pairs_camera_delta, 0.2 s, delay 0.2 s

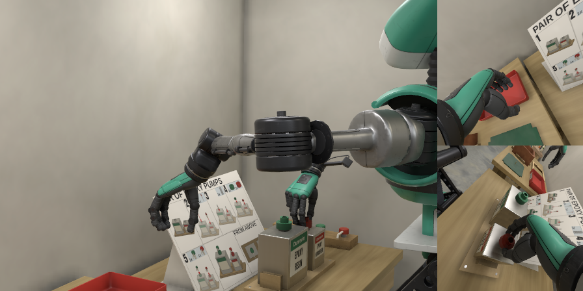R 249 218 1980, 0 99 17, -60 14 -79, 31, tips 14 23 124, 23 69 126, 6 68 125, -10 40 61, -21 40 55. L -92 181 1559, 0 99 16, 90 7 -44, 48, tips 15 -16 124, 21 -78 125, 4 -79 125, -12 -79 122, -27 -81 109. Base. Camera 674, 1 -99 -16

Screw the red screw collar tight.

R: position x=+1 y=+1 z=-1 rotation rx=+0.0 ry=+40.4 rz=+6.7 grip=-15 thumb thumb_x=+4 thumb_y=+23 thumb_z=-6 index index_x=-1 index_y=-11 index_z=-2 middle middle_x=+0 middle_y=-10 middle_z=-3 ring ring_x=+0 ring_y=+1 ring_z=-4 little little_x=+0 little_y=+1 little_z=-3 | L: position x=+0 y=+0 z=+0 grip=-1 thumb thumb_x=+0 thumb_y=+0 thumb_z=+0 index index_x=+0 index_y=+0 index_z=+0 middle middle_x=+0 middle_y=+0 middle_z=+0 ring ring_x=+0 ring_y=+1 ring_z=+0 little little_x=+0 little_y=+0 little_z=+0 | base forward=+0 left=+0 turn_left=+0.0
